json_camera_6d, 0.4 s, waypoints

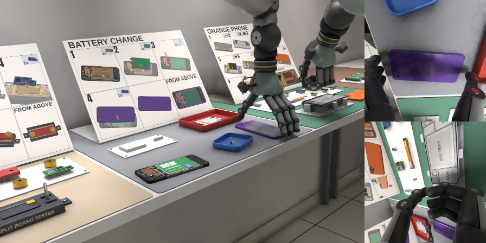R 380 -117 1159, -16 72 68, 49 66 -58, 0, tips 0 0 145, 23 11 108, 0 11 108, -23 11 108. L 222 9 1026, 4 96 27, -56 -21 80, 126, tips 0 92 134, 23 -91 136, 0 -90 136, -23 -90 136. Camera 318, -6 -96 -27
{"right": {"position": [0.380, -0.117, 1.159], "rotation": [0.860, -0.240, 0.450, 0.485, 0.656, -0.578], "gripper": 0.000, "thumb": [0.000, 0.000, 0.145], "index": [0.023, 0.011, 0.108], "middle": [0.000, 0.011, 0.108], "ring": [-0.023, 0.011, 0.108]}, "left": {"position": [0.222, 0.009, 1.026], "rotation": [-0.829, 0.186, -0.528, -0.558, -0.206, 0.804], "gripper": 0.126, "thumb": [0.000, 0.092, 0.134], "index": [0.023, -0.091, 0.136], "middle": [0.000, -0.090, 0.136], "ring": [-0.023, -0.090, 0.136]}}

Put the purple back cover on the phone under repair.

{"right": {"position": [0.380, -0.117, 1.159], "rotation": [0.860, -0.240, 0.450, 0.485, 0.656, -0.578], "gripper": 0.000, "thumb": [0.000, 0.000, 0.145], "index": [0.023, 0.011, 0.108], "middle": [0.000, 0.012, 0.108], "ring": [-0.023, 0.011, 0.108]}, "left": {"position": [0.222, 0.019, 1.030], "rotation": [-0.829, 0.185, -0.528, -0.558, -0.206, 0.804], "gripper": 0.126, "thumb": [0.000, 0.092, 0.134], "index": [0.023, -0.090, 0.136], "middle": [0.000, -0.090, 0.136], "ring": [-0.023, -0.090, 0.136]}}
